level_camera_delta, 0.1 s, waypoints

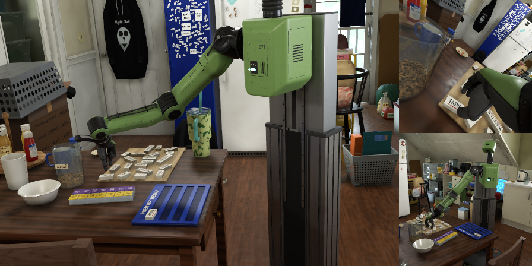R -418 586 1626, 1 100 5, -2 -5 100, 33, tips 15 23 124, 24 70 125, 7 71 125, -10 40 66. Base. Camera 653, -2 28 96, 100 7 0

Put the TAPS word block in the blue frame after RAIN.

R495512501500500500499t500500500i500499500r500500500 B500500500
